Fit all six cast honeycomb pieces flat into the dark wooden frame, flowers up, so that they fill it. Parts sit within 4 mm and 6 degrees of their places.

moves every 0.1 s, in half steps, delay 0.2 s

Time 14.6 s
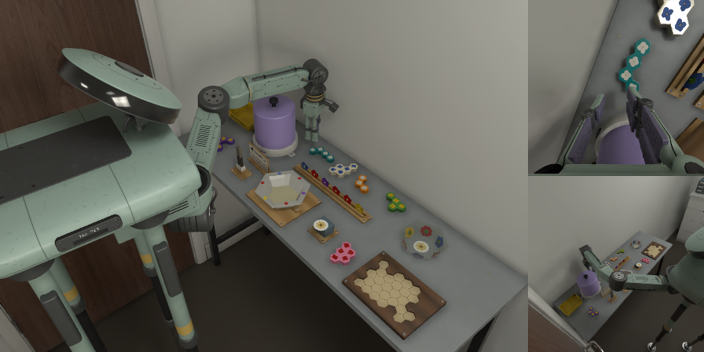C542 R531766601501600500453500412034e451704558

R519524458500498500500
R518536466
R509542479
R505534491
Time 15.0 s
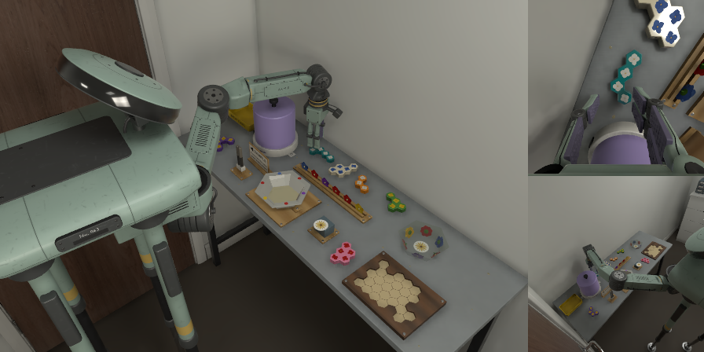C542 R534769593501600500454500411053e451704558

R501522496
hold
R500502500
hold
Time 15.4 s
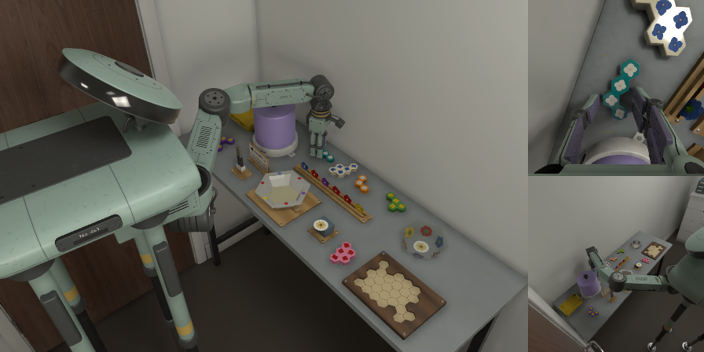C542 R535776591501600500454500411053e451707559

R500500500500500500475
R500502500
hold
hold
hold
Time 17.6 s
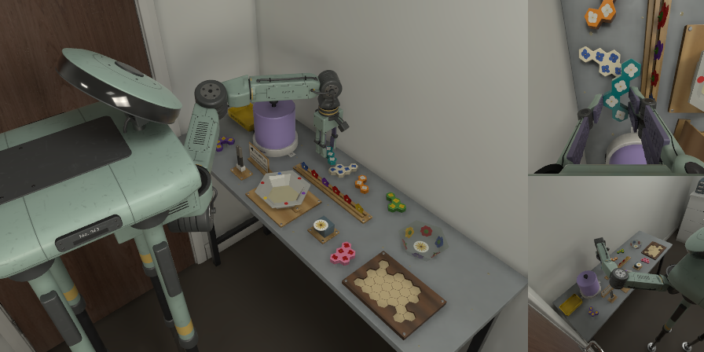C542 R540760570500600500416500446040e451698556

R515500435499538502500
R517500436497536500500e515498497
R517500436498536499500
R515500435500538500500
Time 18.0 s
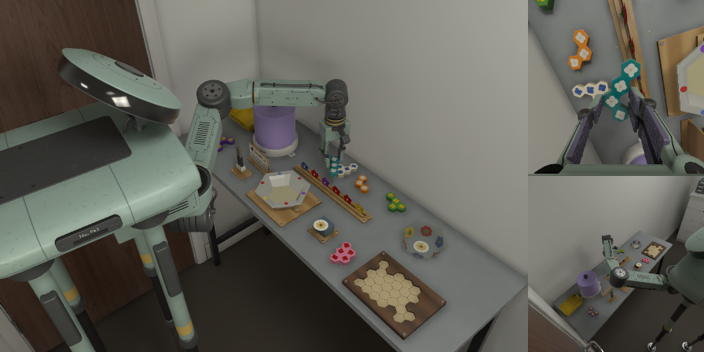C542 R543760557500600500405500469040e453698556

R515500435500538500500
R514500436500536500500
R515500435500536500500e526498493
R515500435499536502500e528496492
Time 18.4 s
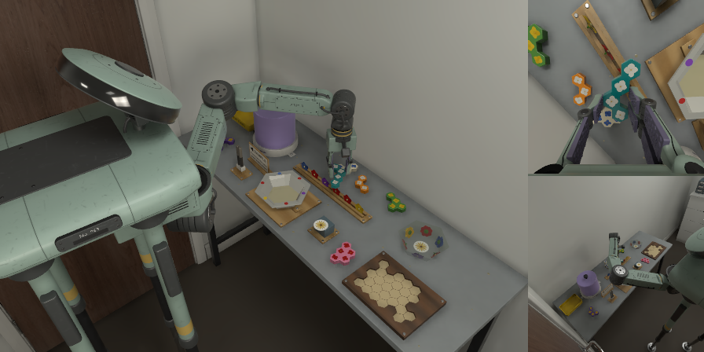C542 R547760543500600500400500498040e457698556

R515500435497538500500e529502493
R514500436498538499500
R515500435500538500500
R517500436500536500500
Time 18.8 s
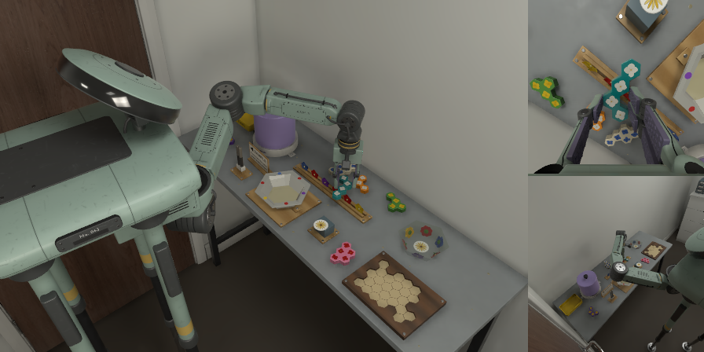C542 R550760529500600499403500526040e463698554

R516500433500536500500
R515500437500536500500e538498485
R514500436500538500500e540500483
R515500435498538499500e537502484
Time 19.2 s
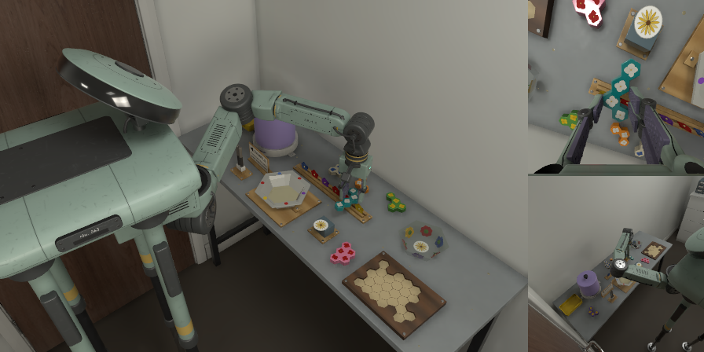C542 R553760514500600500415500552040e471700552

R515500435498536499500
R514498436500536500500
R515498435500538500500
R516500433500538500500
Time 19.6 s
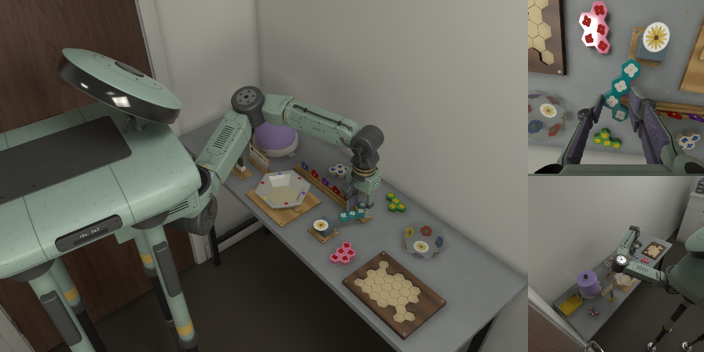C542 R557760498500600499436500577040e482700547

R517500436500536500500e544502472
R515500435500538500500e544500469
R515500435500538500500e542500467
R517500436498536499500
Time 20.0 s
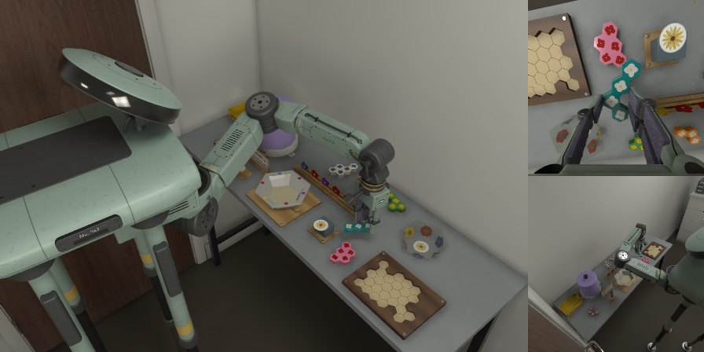C542 R561760483499600500461500592040e493701540

R517500436498536499500
R514504436500536500500
R514506436500536500500
R515510435500538500500e540506458
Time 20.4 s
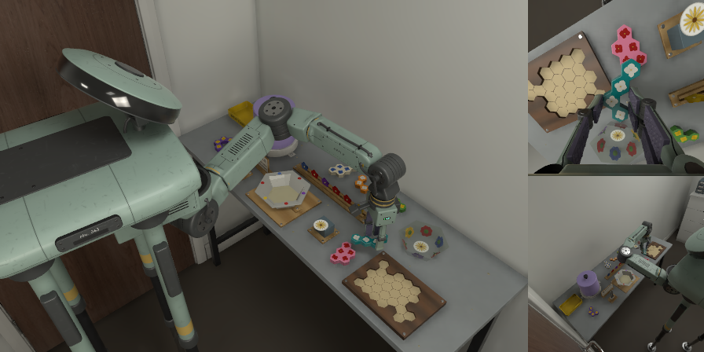C542 R564760471500600500485500599040e500703535

R515516437498538499500
R514522442498536499500
R512532451500534500500
R508538462501532498500
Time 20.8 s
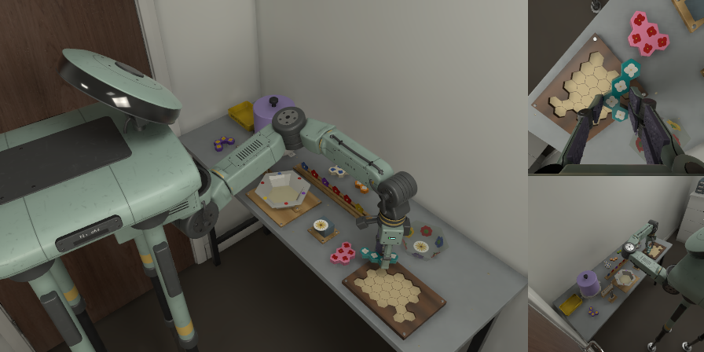C542 R567763455499600499517501599040e511706524

R505532478500524497500
R500524490498516499500
hold
R500504500
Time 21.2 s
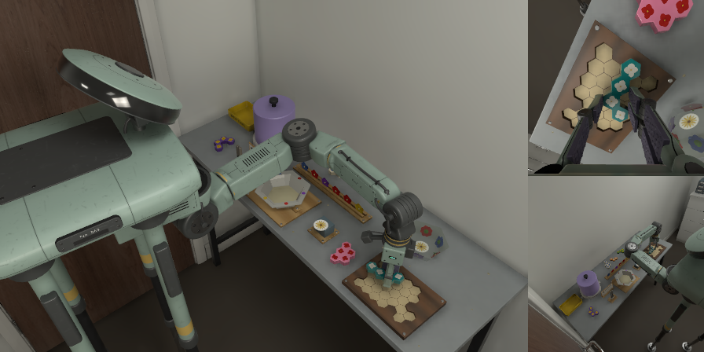C542 R569771448500600500537500593040e514711520

hold
hold
R499502502
R499506502
R500510500e500498500
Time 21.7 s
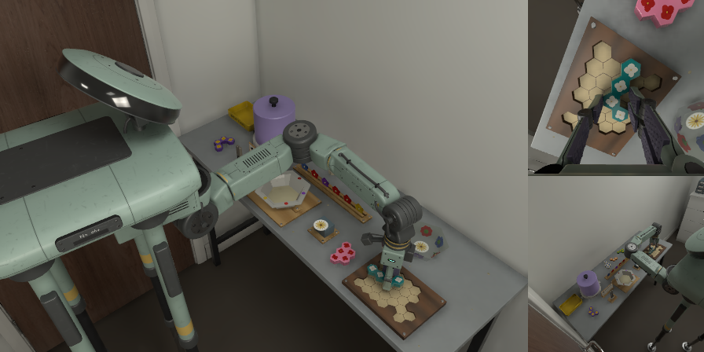C542 R569772448500600500539500592040e514711520

R500510500
R498508499
R500508500
hold
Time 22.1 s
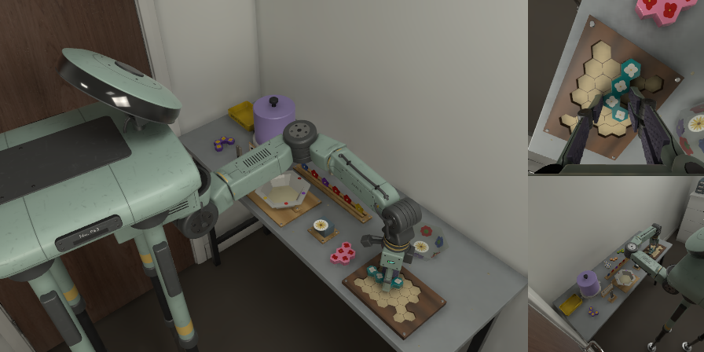C542 R569774448500600500539500592040e514712520

hold
R500502500500502500510
R500502500500502500506
hold
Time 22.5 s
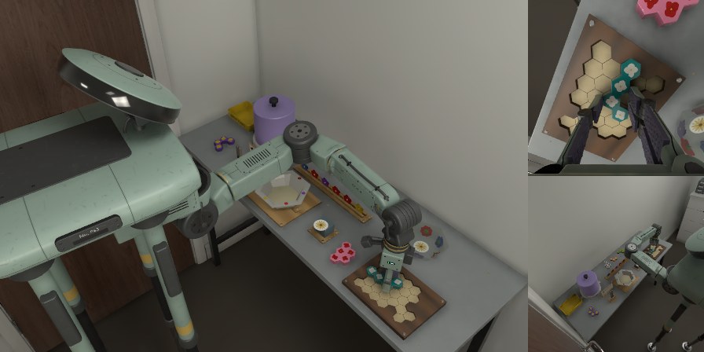C542 R569774448499600500539500592042e515712520

hold
hold
hold
R500482500500502500500
R499462507500506500507
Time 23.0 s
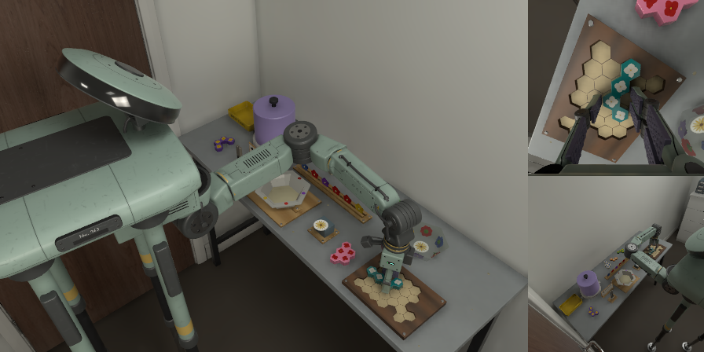C542 R569774448499600500540500592046e515712520

R499446533500516500500
R497440560500526500500e469472534
R498452584500532500500e459478547
R498472597500534500500e453492554
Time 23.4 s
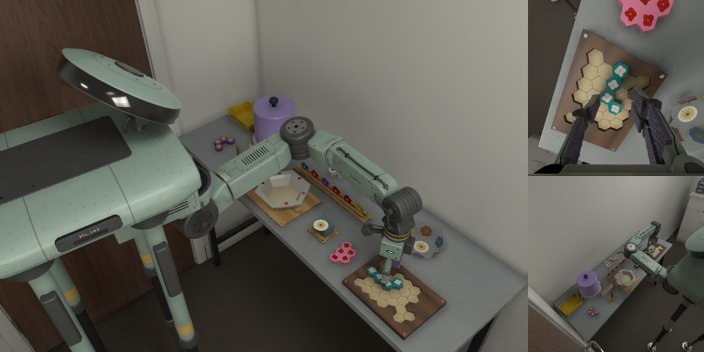C542 R569764455500600500550500587053e511708524

R499488602500534500500
R497494604502534501500
R497498604503532500500
R498500607501532498500e452508543
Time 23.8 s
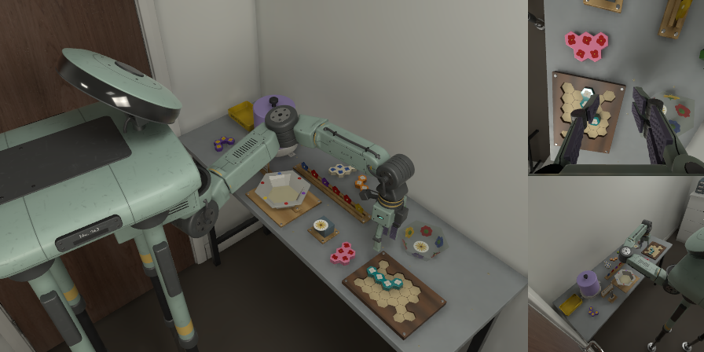C542 R568760477500600500571501571053e500708536

R499500605500534500500e453506539
R497500604502534501500e458508533
R496500606502534501500e456508531
R496500603500534500500e460508527
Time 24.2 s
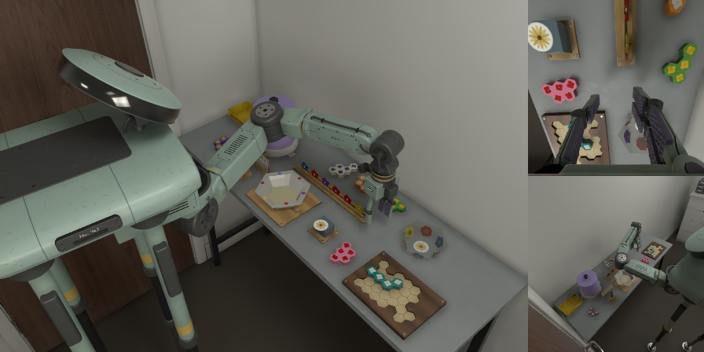C542 R567760498500600500585500553053e492710543

R498500607501534498500e462508524
R499502602503534500500e469508519
R499502605503534500500e474508515
R498504607500534500500e473506514
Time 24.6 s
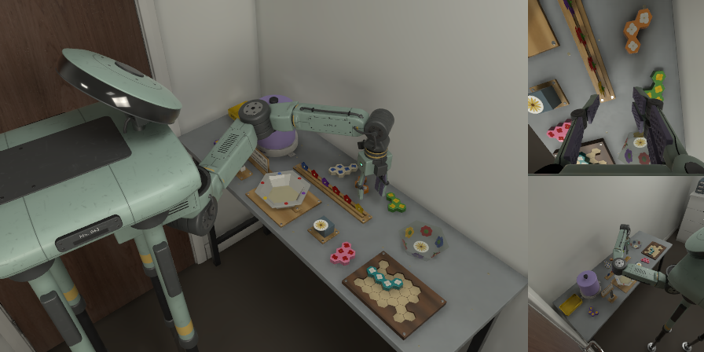C542 R567760521500600500595500530053e483712549

R497512598500532500500
R498520578503526500500
R499528551503520500500
R499526523501514498500
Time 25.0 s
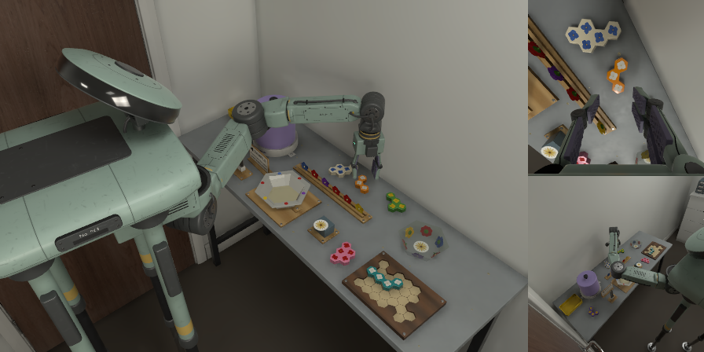C542 R566762545500600500600500503053e477715553

R499516507
hold
hold
hold
